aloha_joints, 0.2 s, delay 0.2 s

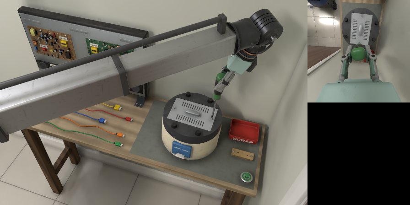R joints 47 94 266 267 12 -111 -142, 713 -646 321, -5 34 -94, 99 13 -1, 32. Torso joints 707. Base. Camera -15 -709 986, 63 25 -73, 37 -93 0
[0.822, 1.649, 0.266, 0.267, 0.213, -1.939, -2.477, 0.33, 0.707, 0.000, 0.000, 0.000]

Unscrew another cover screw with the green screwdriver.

[0.859, 1.659, 0.230, 0.230, 0.357, -1.646, -1.531, 0.00, 0.707, 0.000, 0.000, 0.000]
